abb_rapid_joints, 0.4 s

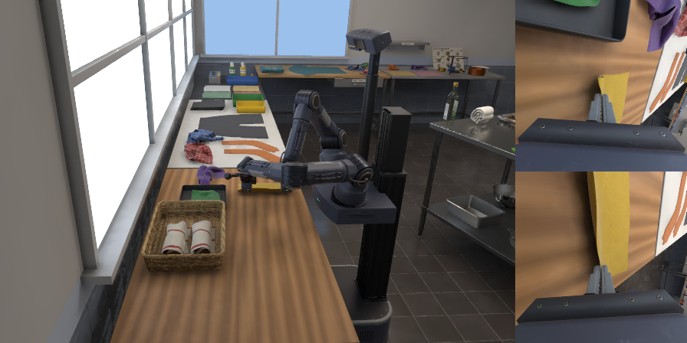R joints -52 60 -8 101 -31 72 73, 328 -31 31, -3 -64 -77, -4 -77 64, 2. L joints 24 72 58 89 -51 47 41, 511 -37 32, -3 -64 -77, -3 -77 64, 2. Torso joints 491. Base. Camera 616 1813 905, -8 -92 -39, -100 8 2
T_ROB_R: MoveAbsJ [-52.4,60.2,-7.6,100.8,-31.0,71.8,73.2], vmax, fine, tool0;
T_ROB_R: g_MoveTo 2.1;
T_ROB_L: MoveAbsJ [24.4,72.0,58.3,88.8,-51.0,46.7,40.8], vmax, fine, tool0;
T_ROB_L: g_MoveTo 1.9;
Set_torso [491.2];
Set_base [0.0,0.0,0.0];

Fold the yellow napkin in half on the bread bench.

T_ROB_R: MoveAbsJ [-53.5,64.4,-7.5,97.0,-30.4,74.2,74.0], vmax, fine, tool0;
T_ROB_R: g_MoveTo 4.8;
T_ROB_L: MoveAbsJ [28.0,73.7,59.1,89.4,-50.4,45.8,37.2], vmax, fine, tool0;
T_ROB_L: g_MoveTo 0.0;
Set_base [0.0,0.1,0.0];
